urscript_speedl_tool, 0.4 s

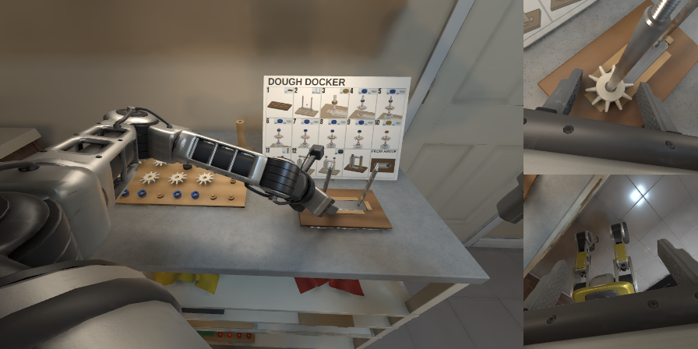R 259 123 74, 0 100 0, 82 0 -57, 110. L 154 376 347, 58 71 40, 56 1 -83, 68. Base. Head 35 40. Camera 412, 0 64 77, 100 0 0

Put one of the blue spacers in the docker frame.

speedl(in_tool([0.000, 0.000, 0.000, 0.00, 0.00, 0.00]), a=5) # right
rq_move(0) # right
speedl(in_tool([-0.013, -0.039, -0.111, -0.06, 0.00, 0.06]), a=5) # left
rq_move(98) # left
set_base([0.000, 0.000, 0.000])
set_head([0.00, 0.00])
